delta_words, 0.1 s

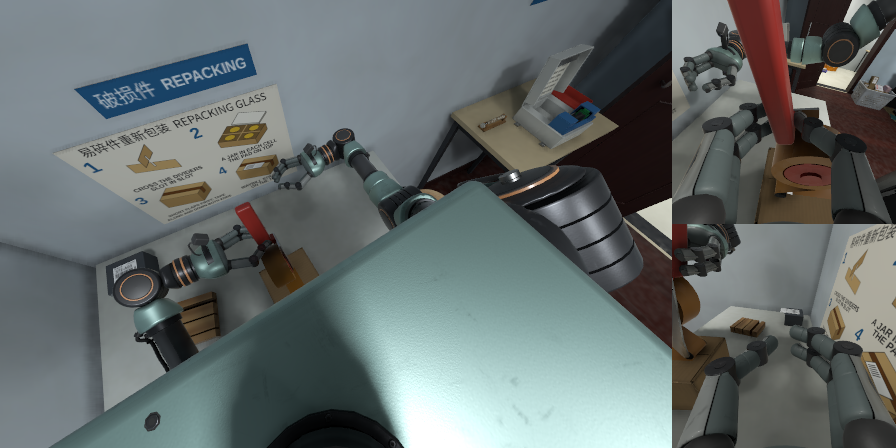R -170 560 417, -85 14 -51, -53 -15 83, 13, tips 0 -15 145, 12 14 146, -12 15 147. L -177 500 202, 80 28 54, 58 -14 -80, 16, tips 0 17 145, 12 -18 147, -12 -15 146. Base. Camera 821, 0 90 44, 100 0 0

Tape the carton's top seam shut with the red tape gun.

R down 1 away 1 tipaway 0 open 1t500500500i500500500m500500500 L left 1 up 1 away 1 tipaway 0 close 15t500477489i500524490m500514494 B500500500
